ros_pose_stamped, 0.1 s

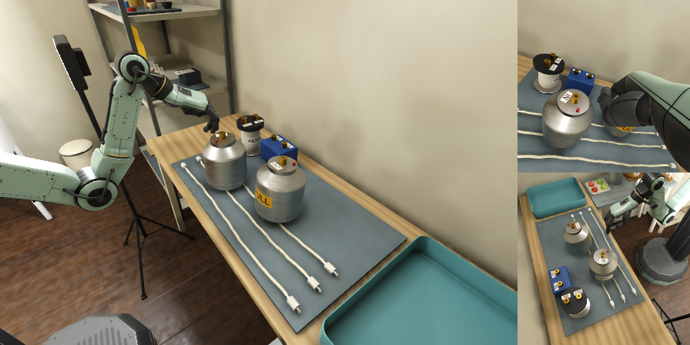R 701 135 328, 10 18 -98, 97 -24 5, 0, tips 46 95 111, 28 110 151, 5 78 150, -16 98 145. Base. Camera 494 -622 712, 40 69 -61, 86 -51 -2
pose: {position: {x: 0.7011, y: 0.1350, z: 0.3278}, orientation: {x: -0.781, y: -0.616, z: -0.093, w: 0.040}}
gripper: {position: 0.0000}
thumb: {thumb_x: 0.0465, thumb_y: 0.0948, thumb_z: 0.1112}
index: {index_x: 0.0277, index_y: 0.1100, index_z: 0.1512}
middle: {middle_x: 0.0049, middle_y: 0.0780, middle_z: 0.1501}
ring: {ring_x: -0.0161, ring_y: 0.0980, ring_z: 0.1454}
base: {forward: 0.0000, left: 0.0000, turn_left: 0.000}

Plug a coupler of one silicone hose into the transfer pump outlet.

pose: {position: {x: 0.7014, y: 0.1344, z: 0.3268}, orientation: {x: -0.781, y: -0.616, z: -0.093, w: 0.040}}
thumb: {thumb_x: 0.0465, thumb_y: 0.0987, thumb_z: 0.1039}
index: {index_x: 0.0277, index_y: 0.1040, index_z: 0.1512}
middle: {middle_x: 0.0053, middle_y: 0.0661, middle_z: 0.1476}
ring: {ring_x: -0.0162, ring_y: 0.0978, ring_z: 0.1454}
